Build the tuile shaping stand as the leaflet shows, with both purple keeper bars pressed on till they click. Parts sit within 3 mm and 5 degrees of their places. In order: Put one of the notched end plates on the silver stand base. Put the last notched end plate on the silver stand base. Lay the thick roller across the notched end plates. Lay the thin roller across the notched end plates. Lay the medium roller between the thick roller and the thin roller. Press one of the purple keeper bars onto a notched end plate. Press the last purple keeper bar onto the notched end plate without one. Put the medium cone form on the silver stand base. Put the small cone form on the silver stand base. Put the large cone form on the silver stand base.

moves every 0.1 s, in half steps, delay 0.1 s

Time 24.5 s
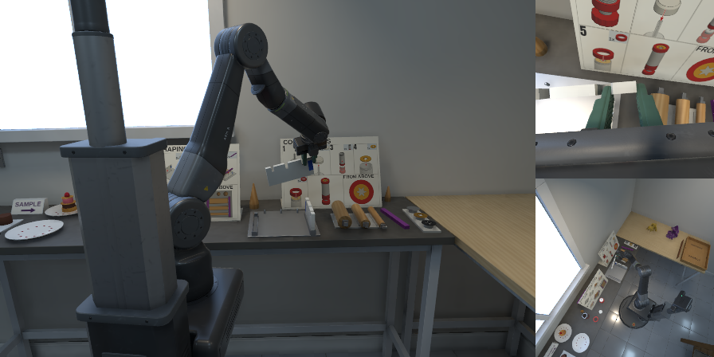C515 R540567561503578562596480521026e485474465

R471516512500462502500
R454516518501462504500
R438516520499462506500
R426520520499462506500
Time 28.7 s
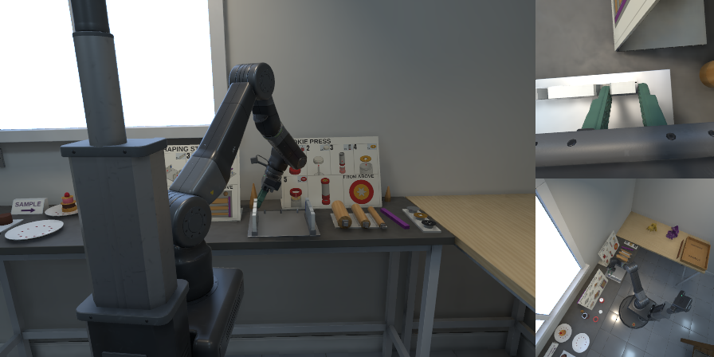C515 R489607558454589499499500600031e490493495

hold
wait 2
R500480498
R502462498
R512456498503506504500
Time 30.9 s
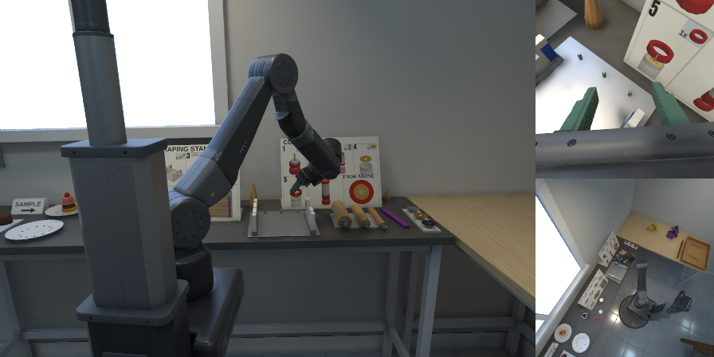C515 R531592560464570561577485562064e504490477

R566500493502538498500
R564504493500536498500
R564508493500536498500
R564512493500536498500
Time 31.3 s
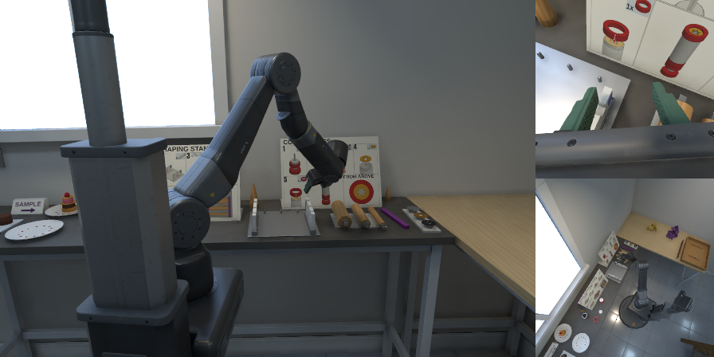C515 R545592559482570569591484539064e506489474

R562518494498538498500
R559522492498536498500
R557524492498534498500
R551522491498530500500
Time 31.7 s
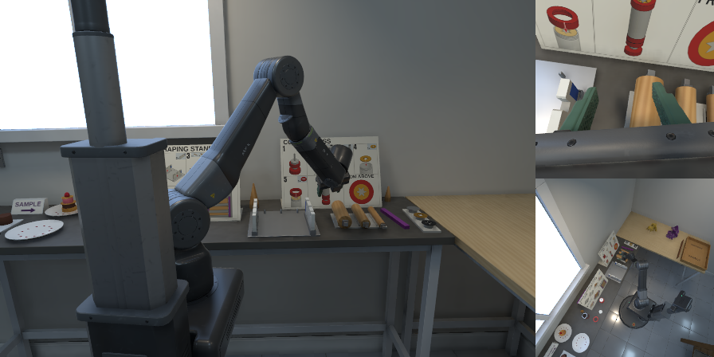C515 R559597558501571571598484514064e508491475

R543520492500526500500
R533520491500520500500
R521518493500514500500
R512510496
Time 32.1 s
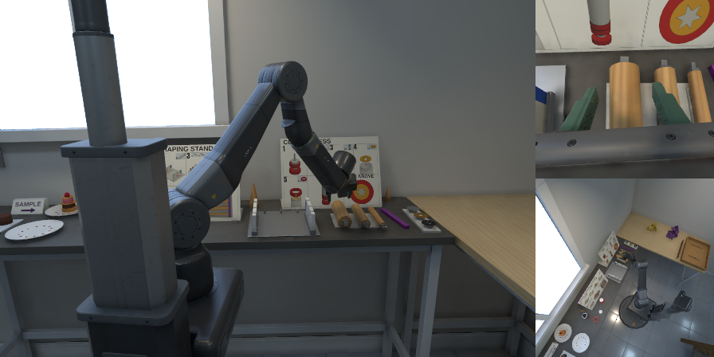C515 R568601556513571569599485497064e511494477

hold
hold
hold
R498512498
R498528498500502498500
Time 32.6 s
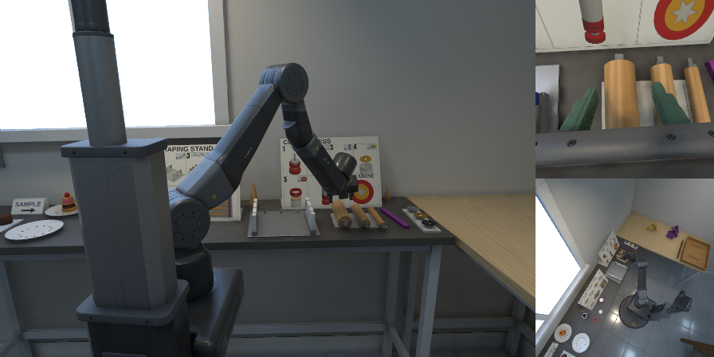C515 R569603556514571569599485496064e511495477

R496538499
R496538499
R498536498
R498530498
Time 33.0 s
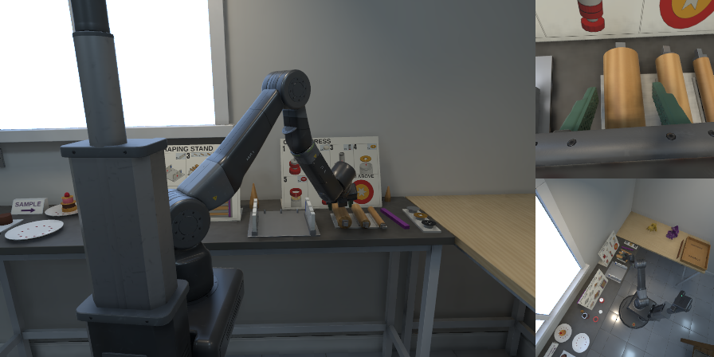C515 R569611556515571569599484495064e513499480

R498520498
R498512498
hold
hold
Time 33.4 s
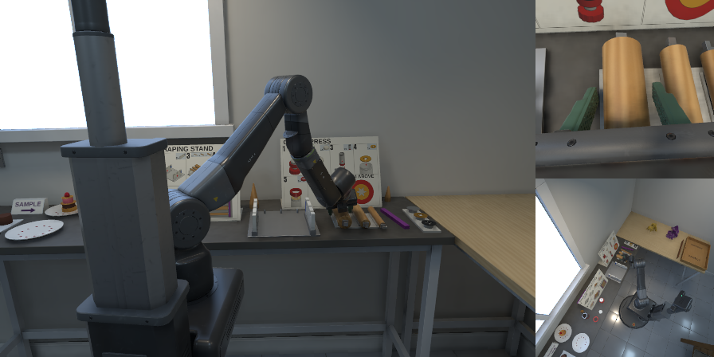C515 R569615556515571569599484495064e515502483

R498498498
R498498498500500500460
R498498498500500500460
R498498498500500500460
hold
R498498498500500500460
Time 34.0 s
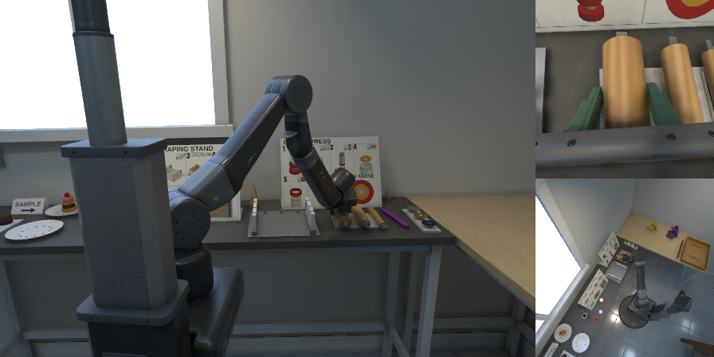C515 R569615556515571569599484495049e515502483

R498498498500500500490
R500498498500500500490
R500498498500500500490
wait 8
R498478500500502500500
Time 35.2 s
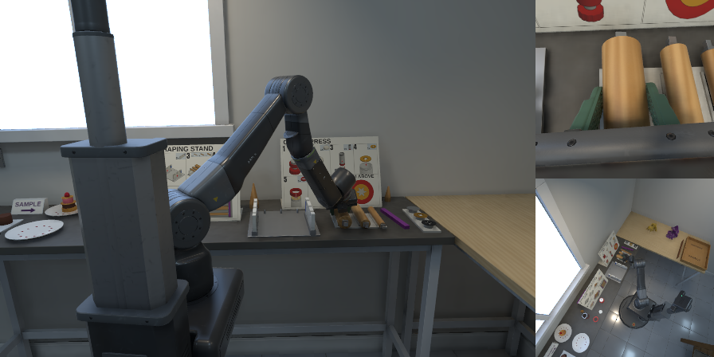C515 R569615556515571569599485495049e515502483

R496458501500504500500
R493442505503512504500
R487438508505522507500
R482432515505528507500
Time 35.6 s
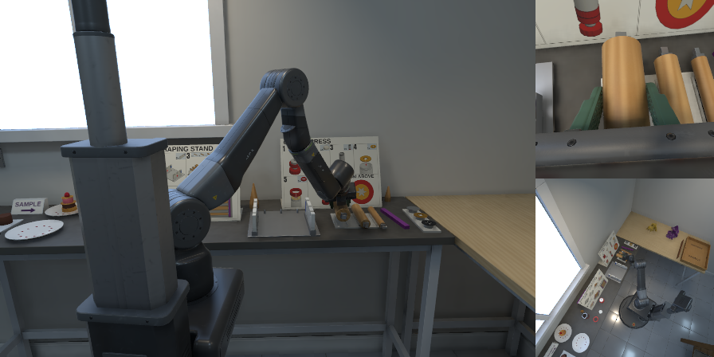C515 R568607557518571568598487488049e512498481

R475428522505532505500
R469428524503536504500
R465434525498536500500
R467444523493534495500
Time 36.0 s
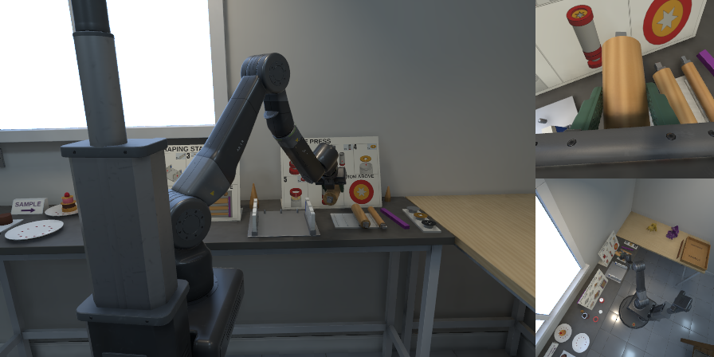C515 R563593562531570564593491464049e499489481

R466456517493534493500
R465468511493534491500
R462476505493534491500
R456484500493536493500
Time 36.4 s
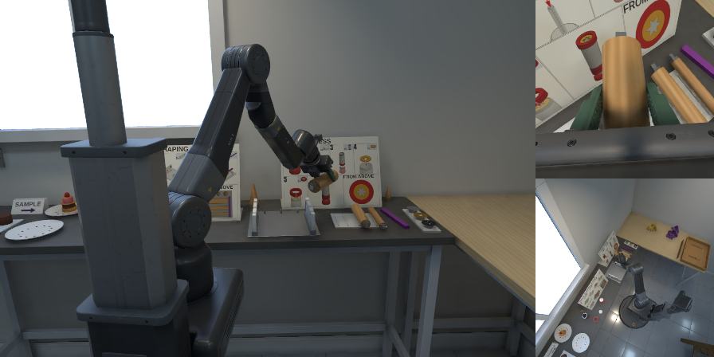C515 R556585565550571550580484443049e487483483

R449486495495536495500
R442492490497536494500
R435498484497536496500
R427504480498536498500
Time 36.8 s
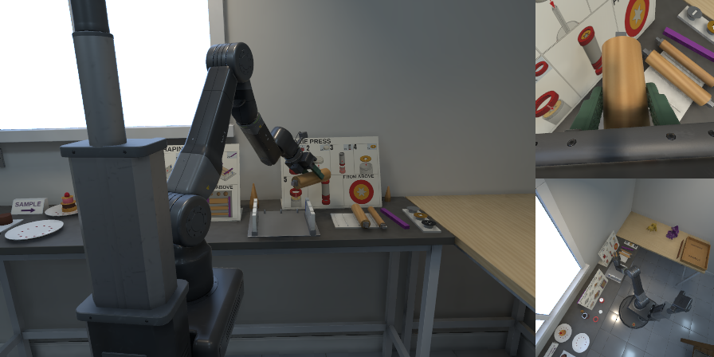C515 R546583564564570533562479424049e476481487

R422508476500536500500
R424514474500536502500
R430518471501536504500
R438522472501536506500
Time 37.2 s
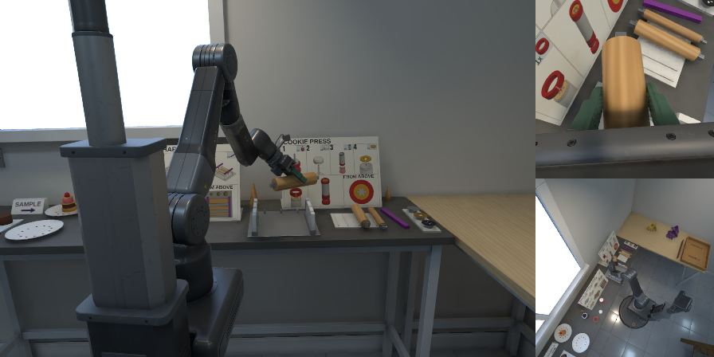C515 R530585560570570515540479411049e466481490

R446526473501534508500
R459528477503534508500
R471530482503532508500
R486528486503526506500
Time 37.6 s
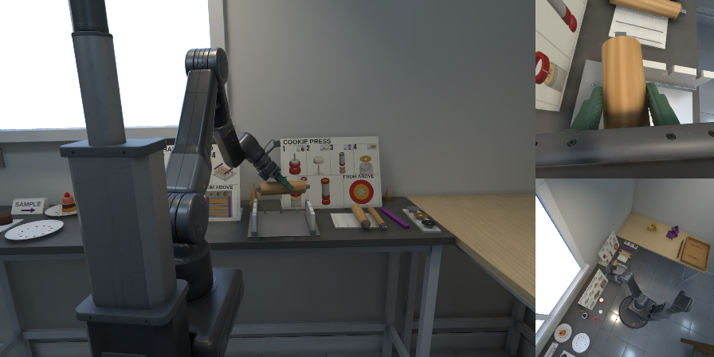C515 R520591555568573498516482403049e460483495

R492526489503520504500
R497524490501516504500
R499520492501512504500
R501510496
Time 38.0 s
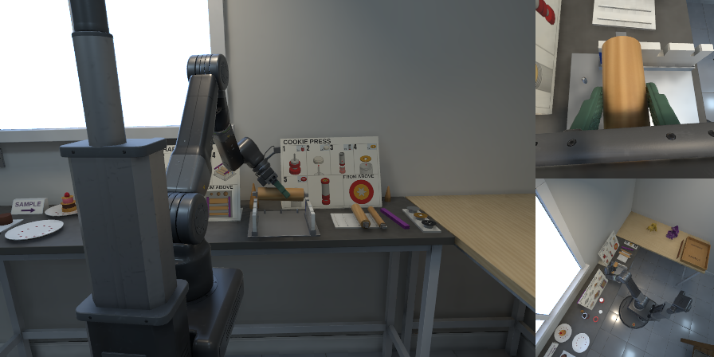C515 R519598553565575489502484401049e460487500

hold
hold
hold
R502504498
R504510497
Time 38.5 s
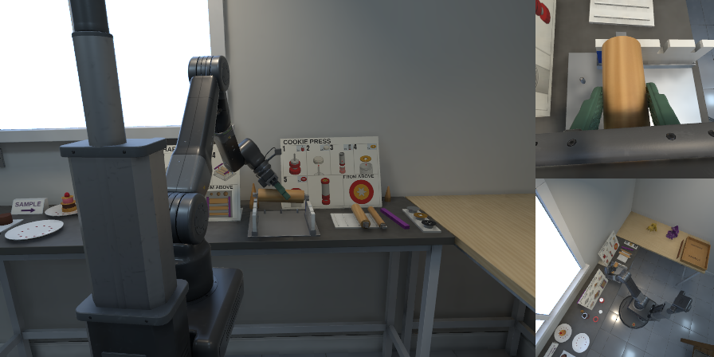C515 R519598553565575489501484401049e460487501

R504514497500500498500
R504512497
R502510498500500498500
R502510498501500496500
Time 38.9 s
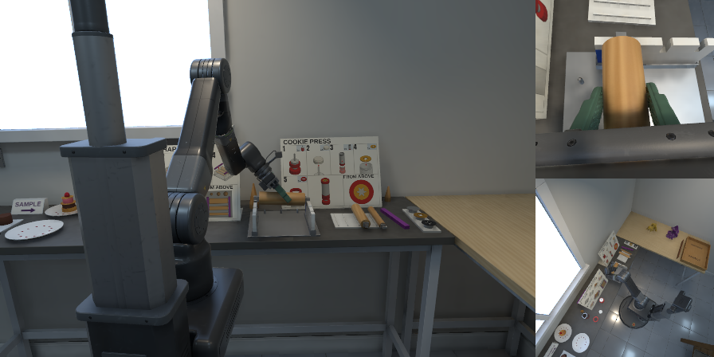C515 R520601552565575488501484401049e461489503

R498518498501500494500
R496524499501500494500
R496520499499500494500
R498512498499500496500
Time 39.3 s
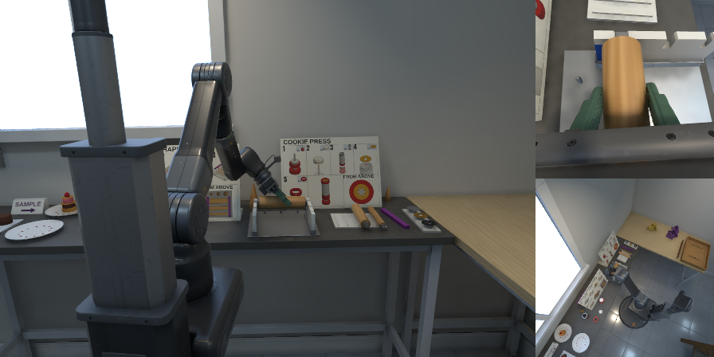C515 R520605552568572489500484401049e461492506

hold
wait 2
R500502498500500500514
R500502498500500500510
hold
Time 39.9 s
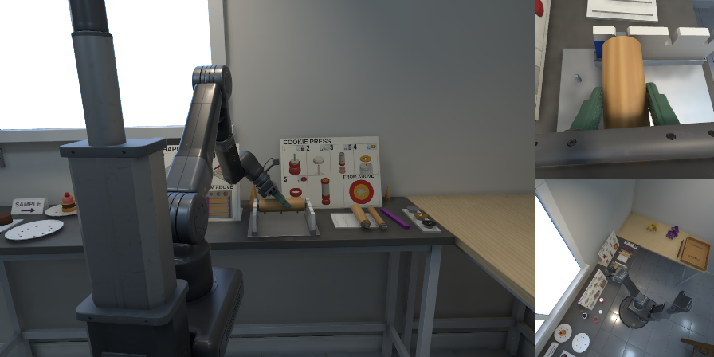C515 R520607553570571488500484401049e461493507

hold
hold
hold
hold
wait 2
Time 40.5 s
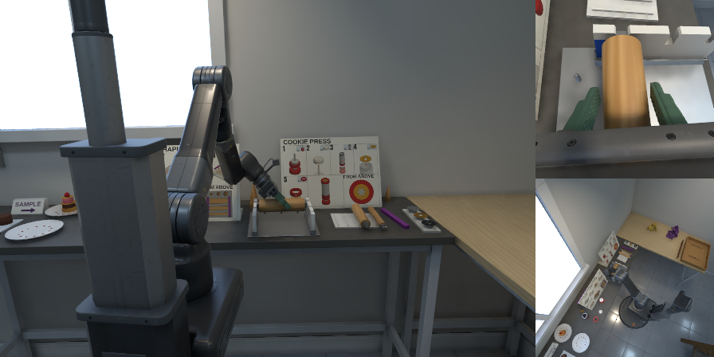C515 R520607553570571488500484401059e461493507

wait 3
R500480500
R504462503500498500500
R521452509502492498500
R546452514501482496500
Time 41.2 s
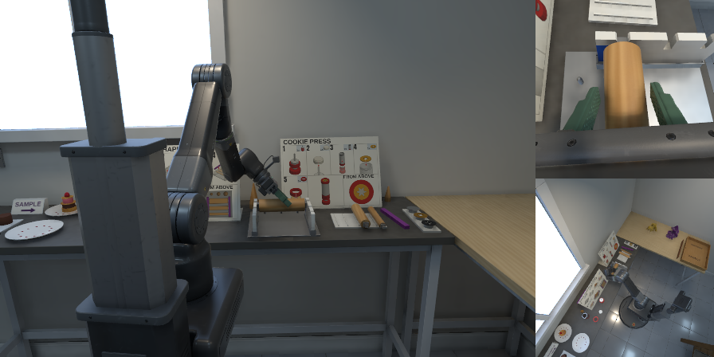C515 R520603553570571489501484401059e461491505

R571454521501472494500
R588458524501468494500
R592462526503464494500
R593466528503462494479
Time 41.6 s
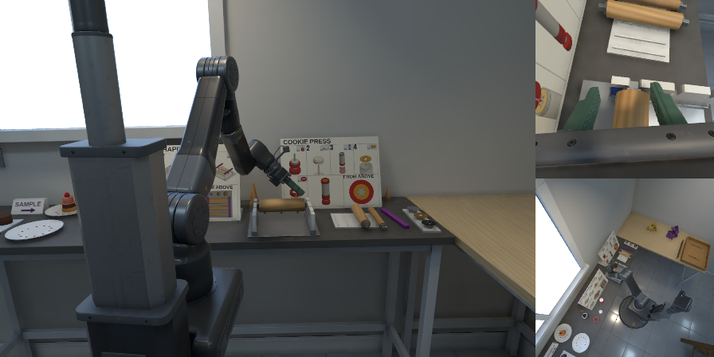C515 R534594557573568502517484403059e467487499

R592470526503462496500
R592472526506462499500
R590476522508462501500
R586480521508464503500
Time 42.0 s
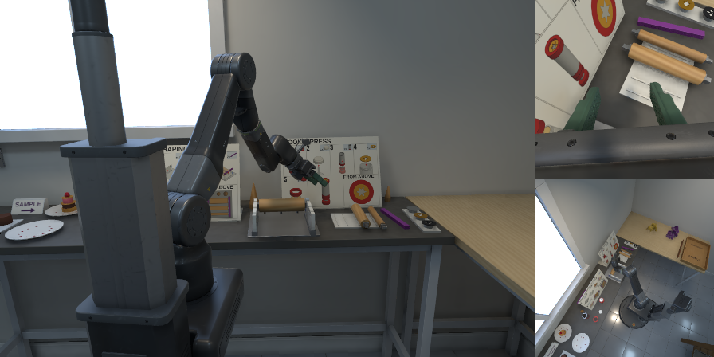C515 R554588563571566523542486411049e479486493

R579488516509464507500
R572492510511464507500
R567496501511464507500
R560504494511464509500
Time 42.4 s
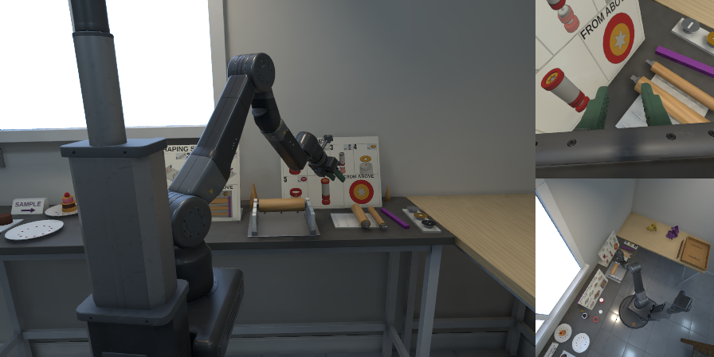C515 R571585567560566545565493424038e492488487

R553510491511464507500
R551516487511464505500
R546522484513464504500
R545528478511464505500
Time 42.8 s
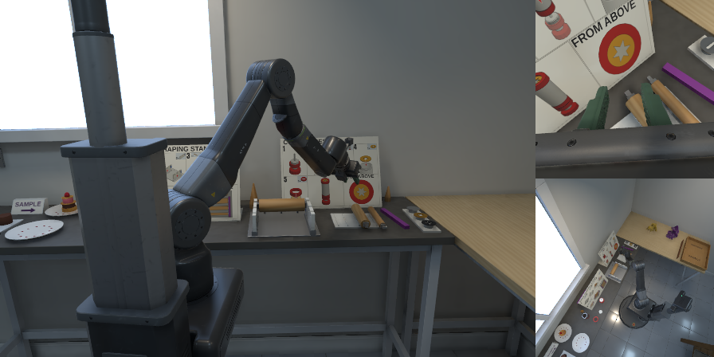C515 R583588565543565563582501443038e505493482

R545536476508462501500
R543540474508462499500
R539542473506464497500
R535542473503466496500
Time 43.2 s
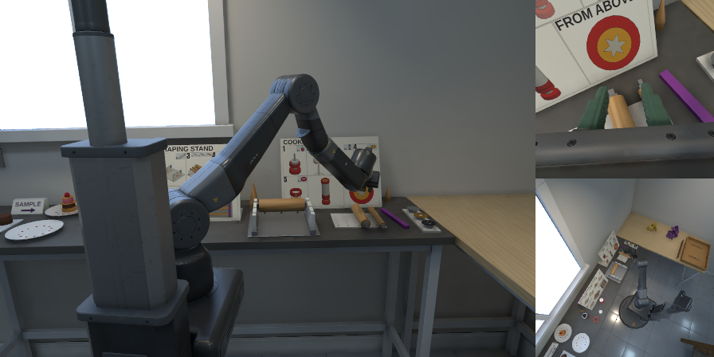C515 R593596561523561576594505468038e520504477

R531538476503470494500
R525532478503476494500
R516526482501482496500
R510520485501488496500
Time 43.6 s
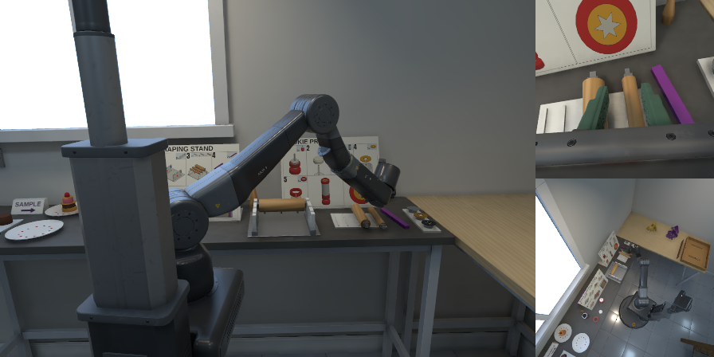C515 R600604556508559580599502489038e531516473

R505512491500494498500
R500502498500498500500
hold
R498498498
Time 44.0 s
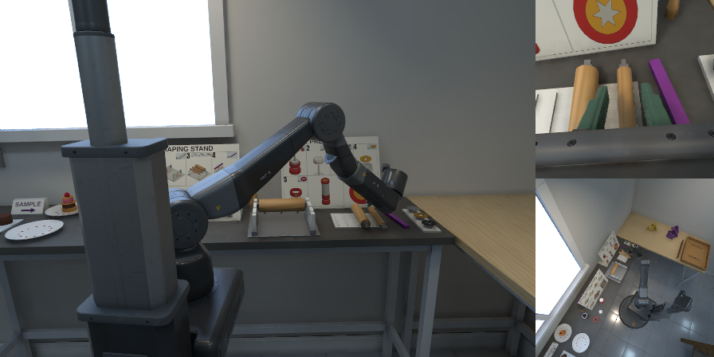C515 R602607554504559581600500495038e534520471

R498500498
R498510498
R498520500
R498528500
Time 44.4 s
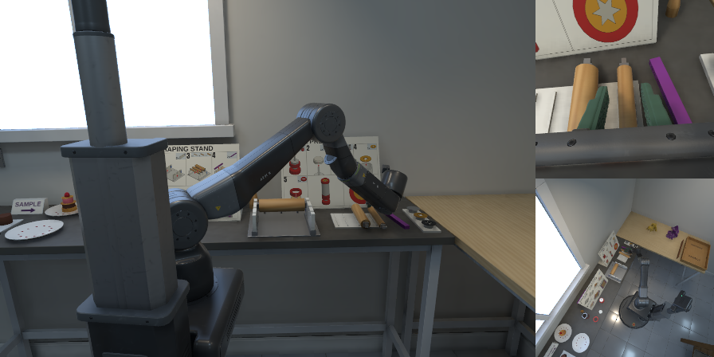C515 R602609554504559581600500495038e535520472

R498528500
R498526498
R498522498
R498514498
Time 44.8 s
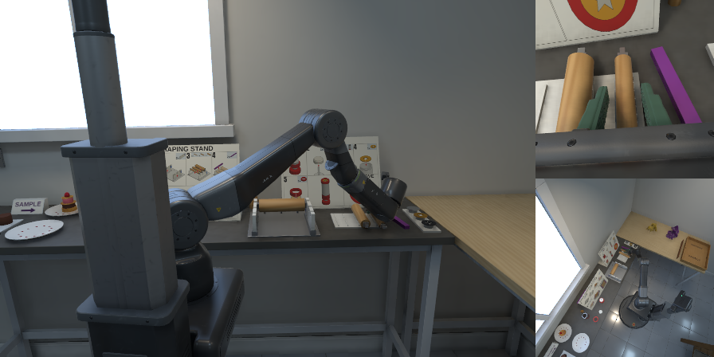C515 R602615554504559581600501495038e536524473

R496508501
R496504499
hold
hold
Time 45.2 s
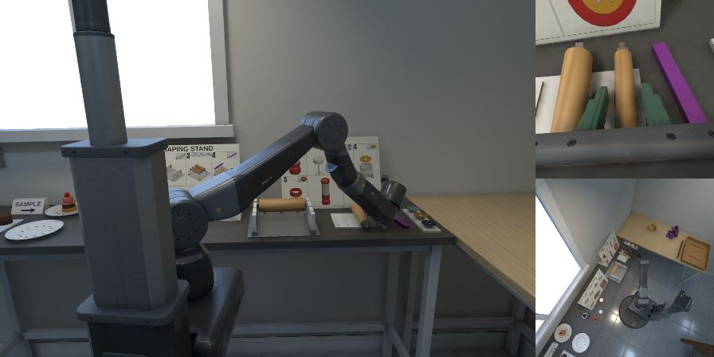C515 R601617554504559581600500495038e537526473

R498498498502500500462
hold
hold
hold
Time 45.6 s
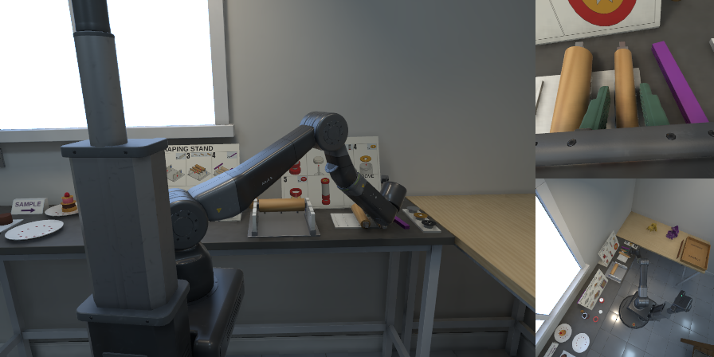C515 R601617554504558581600500495025e537526473

hold
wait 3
R498478498500502500500
R496458499500504502500
R486436502499514506500
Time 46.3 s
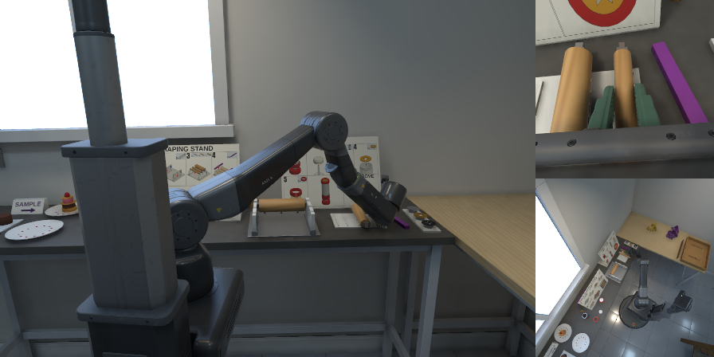C515 R601615554504558581600501494023e536523473

R476426505499524508500
R469418508497532510500
R463416507495536511500
R456416506495538507500
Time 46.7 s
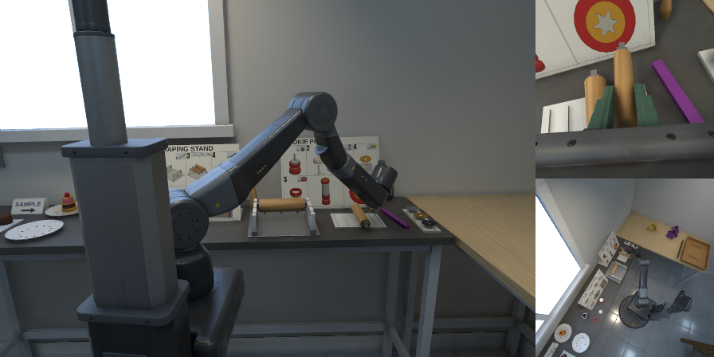C515 R597602555513559579598506479023e528511473

R452420504495538505500
R448430503492538503500
R448440501492538499500
R445452497492536497500
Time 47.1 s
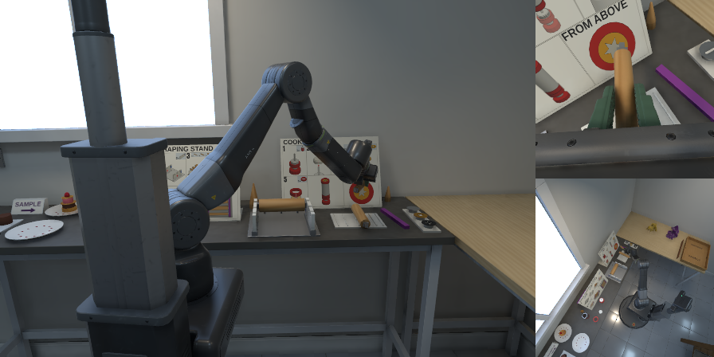C515 R588586557532564570587509452023e511493474

R441462494491536495500
R438474488491536493500
R433484483491538493500
R426494476493538491500
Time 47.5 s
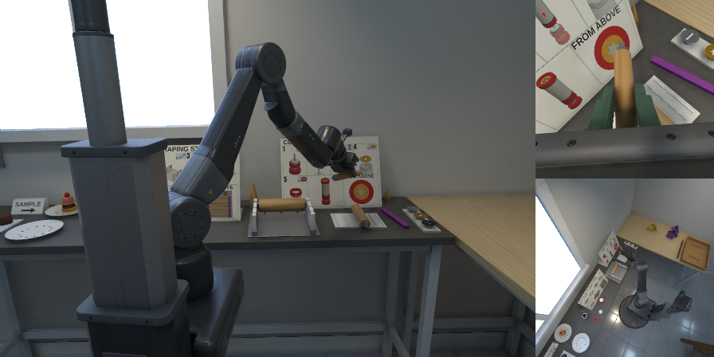C515 R576577556551566555572503430023e495482475

R419502469495536491500
R412508461497536490500
R405516454497536492500
R401524451497534494500
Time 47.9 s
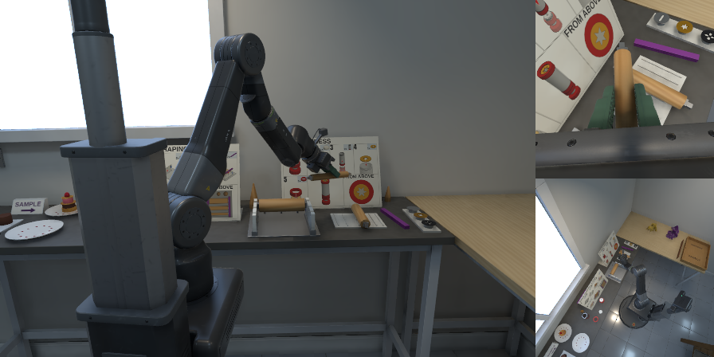C515 R560577550568564536550496413023e482477476

R404530446499532496500
R408536444502532498500
R409540442504530499500
R415544441504528501500
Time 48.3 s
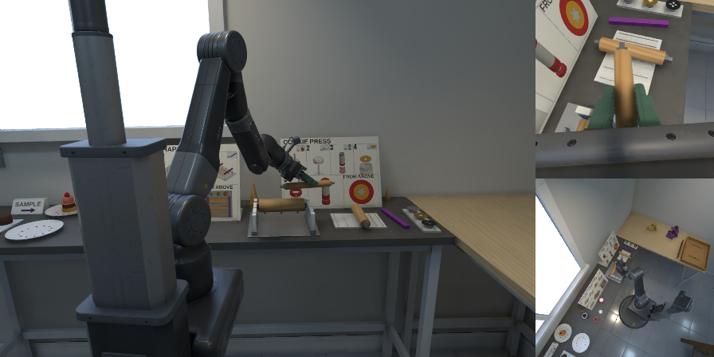C515 R537584538578561517525495403023e469475480

R425546439504528503500
R440544445503524506500
R452540456503520506500
R467534468503516504500
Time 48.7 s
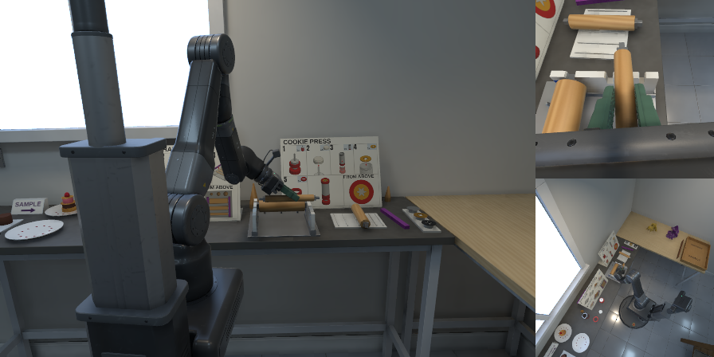C515 R524592528579561506509498400023e464476484

R479526479502510502500
R490516487
hold
hold
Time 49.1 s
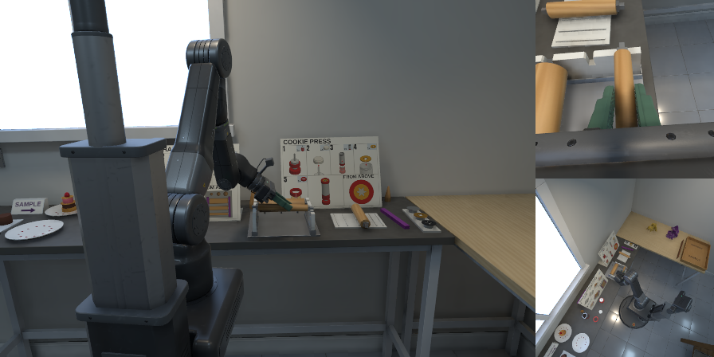C515 R519598523578562501501500400023e463478488

hold
hold
R500502498498502500500
R500508498
R502510500
